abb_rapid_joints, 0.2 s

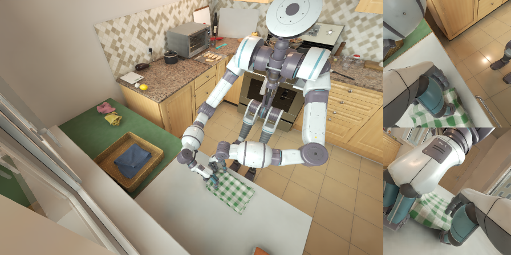R joints 42 18 -29 69 90 -73 -82, 686 -24 796, 0 42 -91, 0 91 42, 53, tips 21 22 153, 30 95 154, 6 95 154. L joints 67 24 -83 93 -117 72 157, 565 -31 795, 0 42 -91, 0 91 42, 53, tips 22 -22 154, 30 -95 155, 6 -94 155. Torso joints 549. Base. Camera 1164 235 1859, -54 -45 -71, -61 79 -4
T_ROB_R: MoveAbsJ [42.1,18.4,-29.3,68.5,89.9,-73.4,-81.6], vmax, fine, tool0;
T_ROB_R: g_MoveTo 52.5;
T_ROB_R: Set_thumb [21.3,21.7,152.8];
T_ROB_R: Set_index [29.8,94.6,154.3];
T_ROB_R: Set_middle [5.8,94.7,154.3];
T_ROB_L: MoveAbsJ [67.2,24.3,-83.3,92.6,-116.6,72.3,157.1], vmax, fine, tool0;
T_ROB_L: g_MoveTo 52.7;
T_ROB_L: Set_thumb [21.6,-21.5,153.6];
T_ROB_L: Set_index [29.9,-95.0,154.5];
T_ROB_L: Set_middle [5.9,-94.2,154.6];
Set_torso [549.0];
Set_base [0.0,0.0,0.0];

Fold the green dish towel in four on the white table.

T_ROB_R: MoveAbsJ [42.1,18.5,-29.2,68.6,90.0,-73.4,-81.5], vmax, fine, tool0;
T_ROB_R: g_MoveTo 54.0;
T_ROB_R: Set_thumb [21.4,19.7,153.8];
T_ROB_R: Set_index [29.6,95.2,154.2];
T_ROB_R: Set_middle [5.7,95.2,154.2];
T_ROB_L: MoveAbsJ [67.2,24.3,-83.3,92.6,-116.6,72.4,157.1], vmax, fine, tool0;
T_ROB_L: g_MoveTo 52.3;
T_ROB_L: Set_thumb [21.5,-21.6,153.6];
T_ROB_L: Set_index [29.9,-94.0,154.5];
T_ROB_L: Set_middle [5.4,-94.9,154.5];
